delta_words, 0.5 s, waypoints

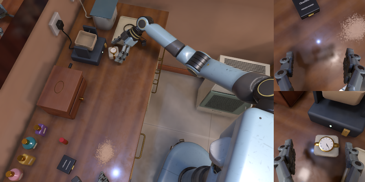R -116 971 647, -68 69 -25, -26 8 96, 104. L -185 960 -2, -25 90 35, 79 -2 61, 104. Camera 1017, 0 92 40, 100 0 0

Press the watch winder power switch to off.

R left 24 down 29 near 1 tipaway 0 L right 0
